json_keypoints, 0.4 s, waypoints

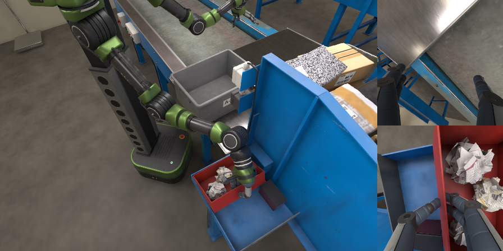R 703 -514 87, 0 -24 -97, -70 69 -17, 0, tips 0 -5 144, 12 8 147, -12 8 146. L 531 686 121, 33 34 -88, -94 6 -33, 126, tips 0 75 145, 12 -74 147, -12 -74 147. Camera 677 -814 888, -26 55 -79, 95 30 -10
{"right": {"points": [702.6, -484.6, 203.1, 709.5, -520.7, 88.4, 695.5, -506.8, 85.0], "thumb": [0.0, -5.5, 143.9], "index": [11.5, 8.1, 146.6], "middle": [-11.5, 7.7, 146.3]}, "left": {"points": [491.3, 644.3, 226.1, 462.7, 690.1, 96.4, 600.2, 681.0, 145.2], "thumb": [0.0, 75.2, 145.4], "index": [11.5, -74.1, 146.5], "middle": [-11.5, -74.1, 146.5]}}

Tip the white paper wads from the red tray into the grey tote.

{"right": {"points": [703.1, -484.3, 250.2, 710.4, -520.4, 135.6, 696.4, -506.6, 132.1], "thumb": [0.0, 19.9, 128.3], "index": [11.5, -16.6, 132.8], "middle": [-11.5, -14.7, 134.1]}, "left": {"points": [491.9, 644.8, 272.2, 463.4, 690.6, 142.6, 600.8, 681.5, 191.4]}}
